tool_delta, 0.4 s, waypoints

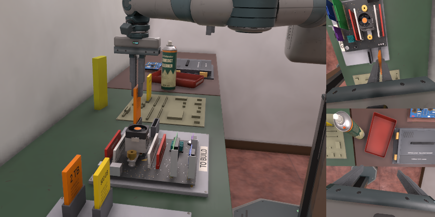R 247 140 1633, 0 100 0, 27 0 96, 128. L -70 266 916, 0 100 0, -99 0 14, 8. Base. Camera 411, 1 33 95, 100 -3 0

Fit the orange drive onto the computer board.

R500500500 L499500516500500500492 B500500500
